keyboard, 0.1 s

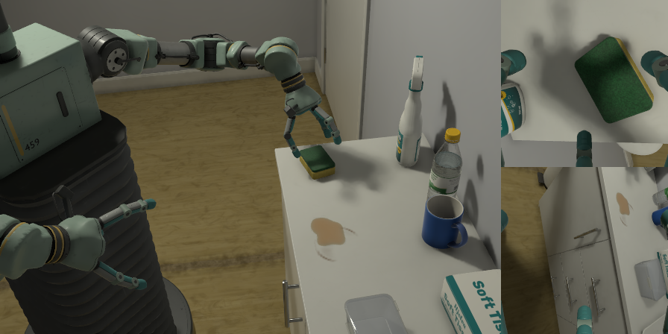R -274 735 713, 51 62 60, 84 -23 -49, 142, tips 0 -82 147, 71 41 147, -71 41 147. L 115 884 1173, 37 84 -41, -92 28 -26, 116, tips 0 65 147, 57 -33 147, -57 -33 147. Camera 966, -4 63 77, 100 7 0

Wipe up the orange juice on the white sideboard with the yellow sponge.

L> d1 f9 s2 x21
